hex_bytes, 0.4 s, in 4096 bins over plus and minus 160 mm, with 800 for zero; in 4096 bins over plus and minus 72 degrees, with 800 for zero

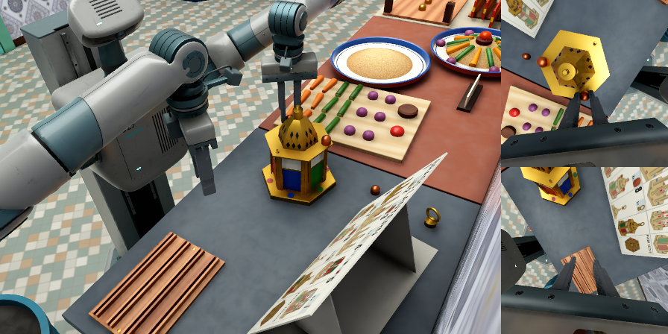R -132 554 584, 0 100 0, 35 0 -94, 42. L 50 642 893, 0 100 0, -100 0 -2, 22. Base. Camera 794, -5 67 74, 100 8 0

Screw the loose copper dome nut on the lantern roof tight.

800800800800800800AB28008027F580080082AB62800800800
